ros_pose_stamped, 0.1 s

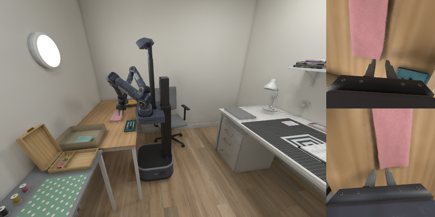R 363 -265 862, 21 0 -98, 98 0 21, 26. L 359 -47 861, 21 0 -98, -98 -4 -21, 27. Base. Camera 15 1358 1490, -10 -92 -39, -99 13 -3
right_pose: {position: {x: 0.3631, y: -0.2652, z: 0.8616}, orientation: {x: 0.703, y: 0.703, z: 0.075, w: 0.073}}
right_gripper: {position: 0.0258}
left_pose: {position: {x: 0.3586, y: -0.0469, z: 0.8606}, orientation: {x: -0.717, y: 0.690, z: -0.076, w: 0.072}}
left_gripper: {position: 0.0273}
base: {forward: 0.0000, left: 0.0000, turn_left: 0.000}

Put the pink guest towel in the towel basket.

right_pose: {position: {x: 0.3660, y: -0.2661, z: 0.8623}, orientation: {x: 0.753, y: 0.652, z: 0.066, w: 0.059}}
left_pose: {position: {x: 0.3608, y: -0.0465, z: 0.8611}, orientation: {x: -0.764, y: 0.639, z: -0.068, w: 0.059}}
left_gripper: {position: 0.0288}
